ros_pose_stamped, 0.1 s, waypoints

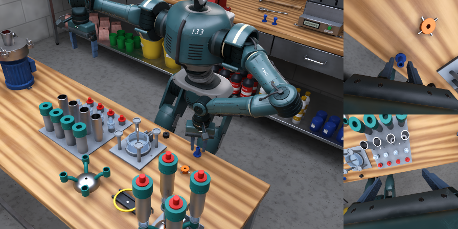R 340 -337 319, 0 0 -100, 0 -100 0, 110. L 271 200 36, 0 0 -100, 48 -88 0, 35. Base. Camera 1140 658 949, -65 -45 -61, -59 81 4
right_pose: {position: {x: 0.3401, y: -0.3373, z: 0.3193}, orientation: {x: -1.000, y: 0.000, z: 0.000, w: 0.001}}
right_gripper: {position: 0.1100}
left_pose: {position: {x: 0.2711, y: 0.2004, z: 0.0355}, orientation: {x: -0.969, y: -0.247, z: 0.000, w: 0.002}}
left_gripper: {position: 0.0350}
base: {forward: 0.0000, left: 0.0000, turn_left: 0.000}

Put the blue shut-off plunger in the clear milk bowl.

right_pose: {position: {x: 0.3402, y: -0.3365, z: 0.3194}, orientation: {x: -1.000, y: 0.000, z: 0.000, w: 0.001}}
left_pose: {position: {x: 0.2711, y: 0.2003, z: 0.0330}, orientation: {x: -0.969, y: -0.247, z: 0.001, w: -0.002}}
base: {forward: 0.0003, left: 0.0000, turn_left: -0.001}
